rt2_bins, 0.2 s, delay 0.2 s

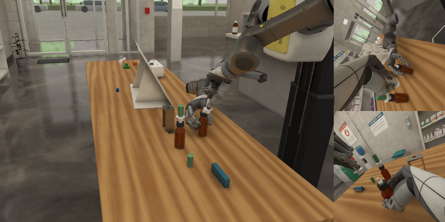R 494 243 54, -17 86 -47, 98 19 0, 31, tips 14 25 134, 25 71 135, 7 74 135, -11 72 131. L 501 332 167, 38 -5 -93, -1 100 -6, 0, tips 17 -40 134, 17 -64 135, 7 -49 68, -11 -47 60. Base. Camera 752 1196 500, -11 -92 -38, -99 12 1

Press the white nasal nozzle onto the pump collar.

0 128 128 128 128 128 128 216 128 128 127 128 128 128 128 128 128 128 128 128 130 105 125 128 128 114 254 128 128 128 128 128 128 128 128 128 128 128 128 128 128 128
